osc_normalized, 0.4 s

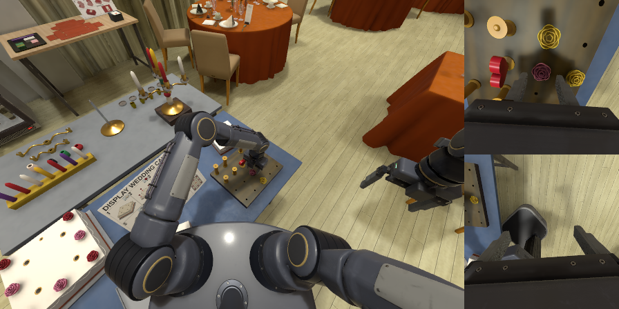R 198 -438 381, 0 0 -100, -57 -82 0, 110. L 471 -125 55, 0 0 -100, -62 -78 0, 49. Base. Head -1 56. Camera 43 -4 829, 56 -1 -83, -3 -100 0

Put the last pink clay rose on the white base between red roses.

[0.000, 0.000, 0.000, 0.000, 0.000, 0.000, -1.00, -0.003, 0.001, -0.156, 0.000, 0.000, 0.000, 0.11, 0.000, 0.000, 0.000, 0.000, 0.000]
